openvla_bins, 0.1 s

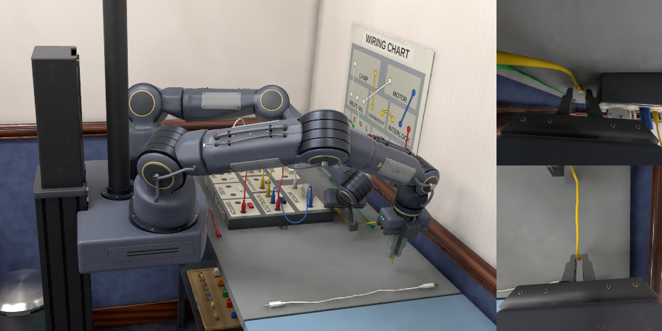R 351 206 1398, -11 83 55, 96 -5 26, 11. L 263 119 1711, -7 28 96, -100 -3 -7, 24. Base. Camera 750, 6 -93 -37

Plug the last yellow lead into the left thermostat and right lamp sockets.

128 128 128 128 128 128 0 127 130 129 128 128 128 56 128 128 128
